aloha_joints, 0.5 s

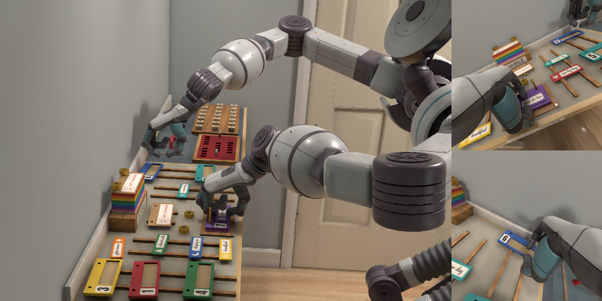R joints 144 41 -115 100 68 -51 73, 863 -119 49, -1 14 -99, 100 0 -1, 4, tips 24 41 133, 26 76 135, 9 54 92. L joints -43 117 72 131 52 -62 83, 668 183 17, 1 -16 -99, -100 -2 0, 10, tips 25 -35 133, 27 -78 135, 9 -54 81. Torso joints 269. Base. Camera 616 1489 681, 3 -94 -35, -100 -5 4
[-0.751, 2.041, 1.254, 2.278, 0.909, -1.080, 1.453, 0.09, 0.025, -0.035, 0.133, 0.027, -0.078, 0.135, 0.009, -0.054, 0.081, 2.517, 0.710, -2.013, 1.741, 1.189, -0.887, 1.276, 0.03, 0.024, 0.041, 0.133, 0.026, 0.076, 0.135, 0.009, 0.054, 0.092, 0.269, 0.000, 0.000, 0.000]

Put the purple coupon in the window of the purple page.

[-0.752, 2.043, 1.252, 2.279, 0.901, -1.081, 1.457, 0.08, 0.025, -0.035, 0.133, 0.027, -0.078, 0.136, 0.009, -0.055, 0.081, 2.517, 0.710, -2.013, 1.740, 1.189, -0.887, 1.276, 0.03, 0.024, 0.041, 0.133, 0.026, 0.076, 0.135, 0.009, 0.055, 0.093, 0.269, 0.000, 0.000, 0.000]
